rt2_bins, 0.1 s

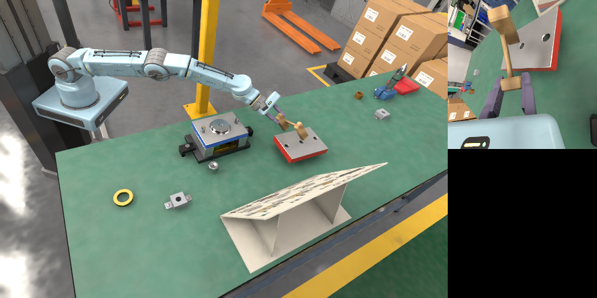R 946 35 104, 89 -22 -39, -42 -73 -54, 29. Camera 855 -786 765, -8 66 -74, 96 26 13

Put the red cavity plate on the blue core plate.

0 129 129 127 128 128 130 191
